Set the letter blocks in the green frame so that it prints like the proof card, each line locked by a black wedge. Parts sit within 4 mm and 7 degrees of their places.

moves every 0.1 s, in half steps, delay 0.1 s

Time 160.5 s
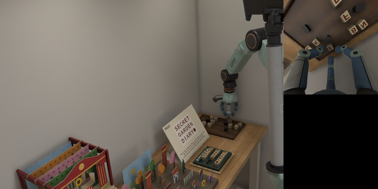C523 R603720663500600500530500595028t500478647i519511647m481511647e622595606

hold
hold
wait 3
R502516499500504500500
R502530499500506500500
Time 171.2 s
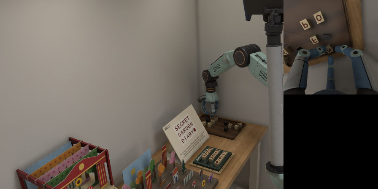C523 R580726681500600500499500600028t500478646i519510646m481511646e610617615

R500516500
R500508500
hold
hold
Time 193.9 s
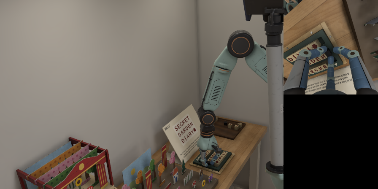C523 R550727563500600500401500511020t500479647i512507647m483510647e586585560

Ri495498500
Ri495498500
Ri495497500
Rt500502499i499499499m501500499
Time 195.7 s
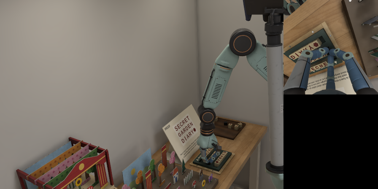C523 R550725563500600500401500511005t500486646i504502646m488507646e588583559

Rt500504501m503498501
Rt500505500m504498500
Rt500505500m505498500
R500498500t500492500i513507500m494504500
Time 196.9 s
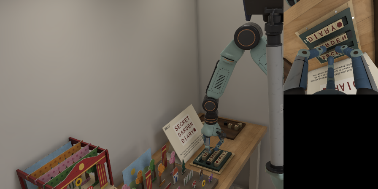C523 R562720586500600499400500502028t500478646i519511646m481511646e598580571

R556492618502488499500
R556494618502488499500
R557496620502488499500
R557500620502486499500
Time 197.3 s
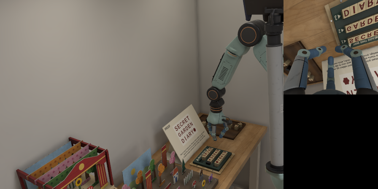C523 R574718611500600499400500493028t500478646i519511646m481511646e607581582

R555502619502486499500
R555502619502488499500
R557504620502488499500
R554506615502488499500
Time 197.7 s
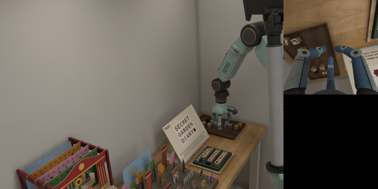C523 R586719637500600499401499484028t500478646i519511646m481511646e613586593

R551506605502488499500
R542506587502490499500
R530504564
R517502539502496499500
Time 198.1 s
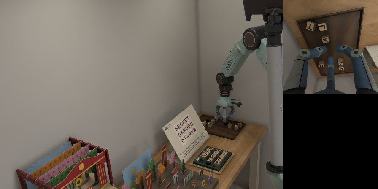C523 R596720656500600499403500477028t500478646i519511646m481511646e618593602

R508500516
R501500506
hold
R500502500
hold
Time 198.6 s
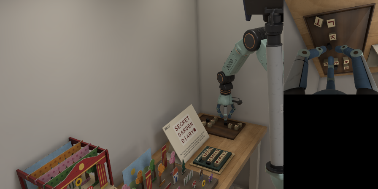C523 R596720658500600500403500476028t500478646i519511646m481511646e618594603

hold
hold
R500514500500504500500
R500530500500506500500
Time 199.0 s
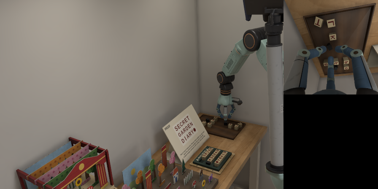C523 R597721658500600500403500477028t500478646i519511646m481511646e618594604

R500536500
R500530500
R500524500
R500516500
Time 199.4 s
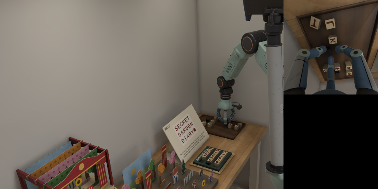C523 R597728658500600500402500478028t500478646i519511646m481511646e617598606

hold
R500502500
Rt500504500i497498500m504498500
hold
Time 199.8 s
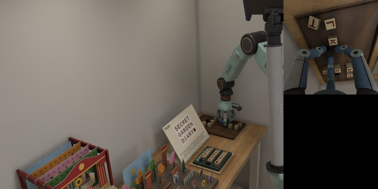C523 R597729658500600500402500478027t500479646i519511646m481511646e617599607

Rt500504500m504498500
Rt500499500i497498500m499500500
Rt500499500i497498501m499500500
Ri497498501
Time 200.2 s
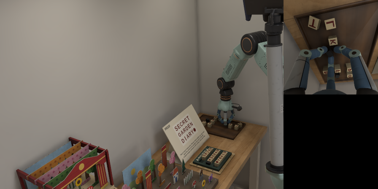C523 R597729658500600500402500478023t500480647i515508646m482511647e617599607

Ri496498500
Ri495497500
Ri495497500
Ri495498500
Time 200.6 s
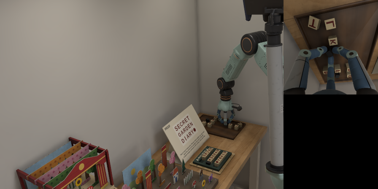C523 R597729658500600500402500478019t500480647i510506647m482511647e617599607

Ri495497500
Ri495497500
Rt500503499i496498498m504498499
Ri497498497m505497498
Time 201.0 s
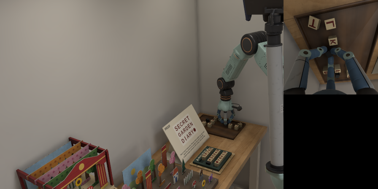C523 R597729658500600500402500478015t500480647i505503647m483510647e617599607

Rt500504499i497498497m505497498
Ri497499498
hold
hold
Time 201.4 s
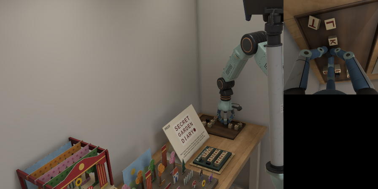C523 R597729658500600500402500478013t500481646i505503646m484510646e617599607

R500490500i498499499
R500478500
R502466499
R499462494
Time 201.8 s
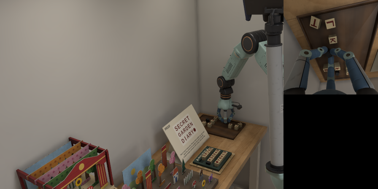C523 R597725658500600500402500478013t500481646i505503646m484510646e618596605

R490472473500502500500
R479486447500506500500
R468492418500510500500
R461492399500512500500
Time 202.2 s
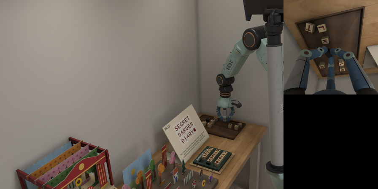C523 R592721647500600500402500482013t500481646i505503646m484510646e616590598

R457490385500512500500
R456492379498512501500
R454494376497512499500t500504498m504496498
R454496376497512499500m505496498
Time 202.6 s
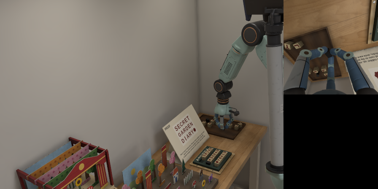C523 R583719622500600501400500492013t500482646i505503646m484510646e611582586

R454498376498514501500t500505498i497498498
R454500376498514501500
R452502377498512501500
R453504374497512499500
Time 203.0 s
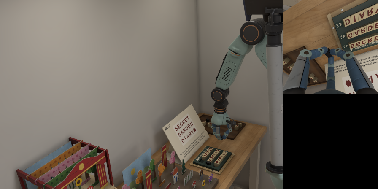C523 R573719595500600501400500501012t500482646i505503646m484510646e605578574

R454506376497514499500
R452508377498514501500
R456510386498512501500
R464510400498510501500
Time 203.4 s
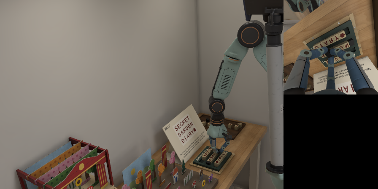C523 R563720569500600501401500511012t500482646i505503646m484510646e596577562

R473508425498508501500
R482504452498506501500
R490504476t500503499i498499499
Rm504497498
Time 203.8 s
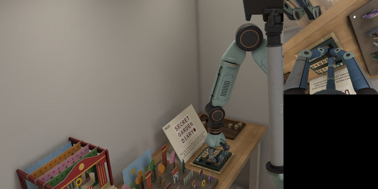C523 R558721557500600501401500515012t500482646i505503646m484510646e592578556

hold
R500500500
hold
hold
hold
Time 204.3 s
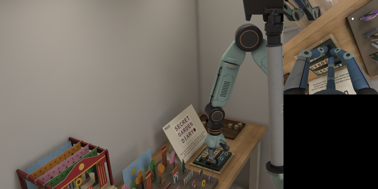C523 R558721557500600500401500515013t500482646i505503646m484510646e592578556

R500508500
R500518500500498500500
R500520500
R498516501
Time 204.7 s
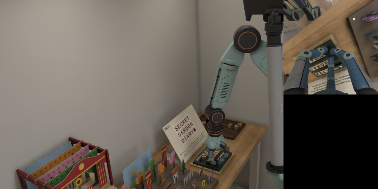C523 R558724557500600500401500514013t500482646i505503646m484510646e590580557

R500512500
R499510498
R499510498
R499510498t500502499i499499499m503497498
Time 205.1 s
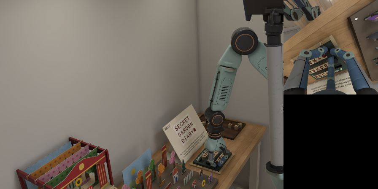C523 R558727557500600500401500514013t500482646i505503646m484510646e588582557

Rt500501500i499500500m501499500
Rt500499500i501501500m499501500
Rt500497500i503502500m497502500
Rt500495500i504502500m496503500
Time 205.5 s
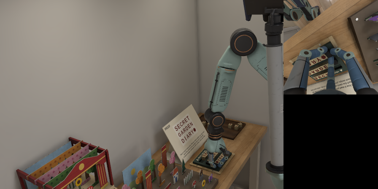C523 R558727557500600500401500514015t500480647i506504646m484511646e587583557

hold
Rt500499500m496502501
Rt500501500m495503501
R498498501t500502500
R498486501t500502500m494503502
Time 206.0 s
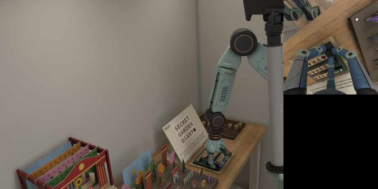C523 R558727557500600500401500514020t500478647i510505646m483511645e588582557

R500474500m494503502
R500476500i501501500m497502501
R500488500i508505500m503498500
R500496500
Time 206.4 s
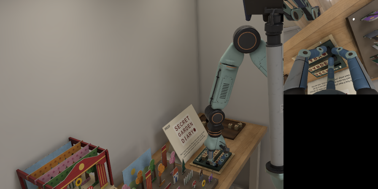C523 R558723557500600500401500514023t500479646i510506646m477514647e591579556

Rt500499500i507504500
Rm502498500
hold
hold
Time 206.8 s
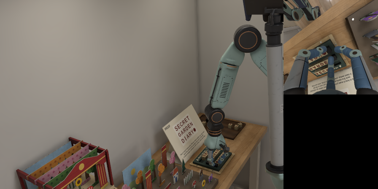C523 R558723557500600500401500514027t500478647i518510646m482511647e591579556

Rt500505500i497498501m505497500
hold
Rt500505500i496498500m505497499
Rt500505500i495497500m505497500
Rt500505500i495497500m505497500
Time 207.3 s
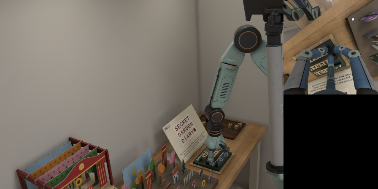C523 R558723557500600500401500514017t500484647i515509647m486508647e591579556

Rt500505500i495497500m504497500
Rt500505500i495497500m505497500
Rt500505500i495497500m505497500
Rt500505500i495497500m505497500
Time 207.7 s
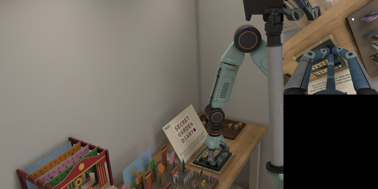C523 R558723557500600500401500514004t500490647i509505647m492505647e591579556

Rt500505500i495497499m504498499
R501504502t500506497i491495495m509495495
R500510504t500505497i493496496m507496496
R500514504i493496496m507496496
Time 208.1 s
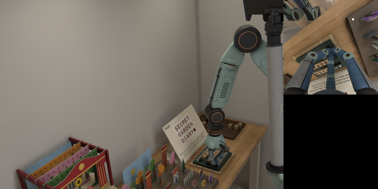C523 R558723557500600500401500514000t500493647i506504648m494504648e590580557

R500514504t500505498
R501514502m507496497
R500518500t500513494i483491490m516490490
R500518500t500520487i474485479m526485480
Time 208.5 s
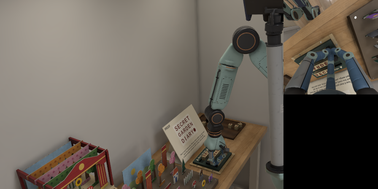C523 R558725558500600500401500515000t500493647i507504647m494504647e589581557

Rt500524484i470483474m530482475
hold
hold
R501504497t500520487i473485478m526484479
